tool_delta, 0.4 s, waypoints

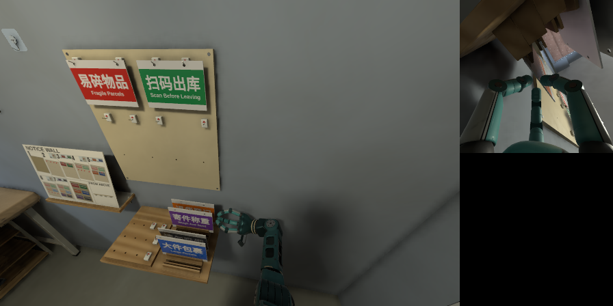R -47 649 434, -98 -14 16, 5 -88 -47, 16, tips 0 -17 152, 14 8 152, -14 8 153. Base. Head 86 33. Camera 734, 0 55 84, 100 0 0

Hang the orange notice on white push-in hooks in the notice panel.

R504502528500501496501t500500500i500501500m500499500 B500500500
